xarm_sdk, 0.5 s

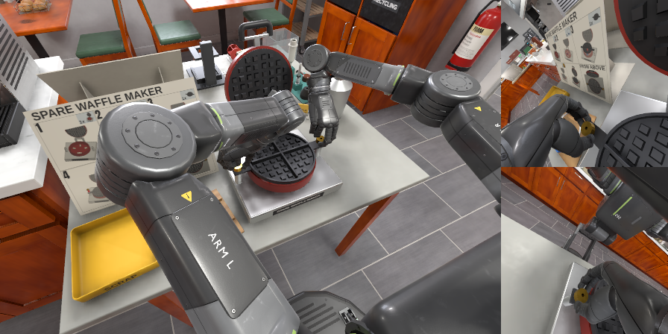R 531 -143 901, 0 1 -100, -98 19 0, 21, tips 16 28 125, 24 64 125, 6 65 125, -10 43 56, -22 42 51. L 530 133 900, 0 1 -100, -47 -88 -1, 21, tips 16 -28 124, 24 -64 126, 6 -64 125, -10 -43 56, -22 -42 51. Base. Camera 133 266 1394, 59 -25 -77, -39 -92 0
right.set_servo_cartesian([530.8, -143.0, 900.6, 179.9, 0.4, -100.8])
right.set_gripper_position(185)
right.move_thumb(16.0, 28.4, 124.6)
right.move_index(24.2, 64.1, 125.5)
right.move_middle(6.2, 64.6, 125.4)
right.move_ring(-9.8, 42.6, 56.2)
right.move_little(-21.8, 41.8, 50.7)
left.set_servo_cartesian([530.5, 133.1, 900.5, -179.5, 0.1, -28.0])
left.set_gripper_position(183)
left.move_thumb(15.7, -28.0, 124.3)
left.move_index(24.1, -63.7, 125.7)
left.move_middle(6.0, -63.7, 125.5)
left.move_ring(-10.0, -43.4, 55.7)
left.move_little(-21.8, -41.8, 51.0)
base.move(0.0, 0.0, 0.0)

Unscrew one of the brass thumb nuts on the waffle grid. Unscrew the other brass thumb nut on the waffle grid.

right.set_servo_cartesian([529.8, -141.9, 900.1, 180.1, -0.2, -148.7])
right.set_gripper_position(293)
right.move_thumb(15.8, 21.5, 124.3)
right.move_index(24.2, 71.6, 125.7)
right.move_middle(6.4, 70.4, 125.3)
right.move_ring(-9.7, 41.5, 58.2)
right.move_little(-21.8, 41.2, 52.7)
left.set_servo_cartesian([530.6, 133.3, 900.3, -180.1, 0.1, -75.8])
left.set_gripper_position(301)
left.move_thumb(14.9, -21.0, 124.4)
left.move_index(23.7, -71.9, 125.9)
left.move_middle(6.0, -71.1, 125.6)
left.move_ring(-10.0, -41.9, 58.2)
left.move_little(-21.3, -40.8, 53.0)
base.move(-0.2, -0.2, 0.0)
